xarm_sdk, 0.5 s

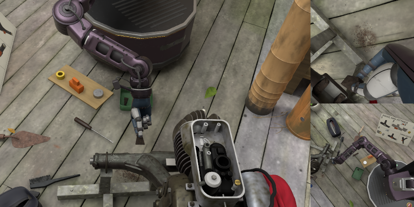R 551 -414 212, 84 -46 -29, -26 12 -96, 0, tips 12 30 104, 13 48 106, 6 37 54, -8 33 49, -17 33 44. Base. Camera 961 -812 1041, -44 47 -76, 63 77 11
arm.set_servo_cartesian([551.3, -414.4, 212.2, -106.6, -0.9, -118.7])
arm.set_gripper_position(2)
arm.move_thumb(12.2, 29.6, 104.4)
arm.move_index(13.4, 47.5, 105.5)
arm.move_middle(5.7, 37.3, 53.8)
arm.move_ring(-8.0, 33.2, 48.7)
arm.move_little(-17.5, 32.6, 44.2)
base.move(0.0, 0.0, 0.0)

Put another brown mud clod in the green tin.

arm.set_servo_cartesian([473.9, -351.3, 175.2, -122.6, -4.5, -107.2])
arm.set_gripper_position(3)
arm.move_thumb(13.4, 42.3, 100.5)
arm.move_index(15.2, 34.6, 100.6)
arm.move_middle(5.6, 37.3, 53.6)
arm.move_ring(-8.1, 33.4, 48.4)
arm.move_little(-17.1, 32.6, 44.2)
base.move(0.0, 0.1, 0.0)
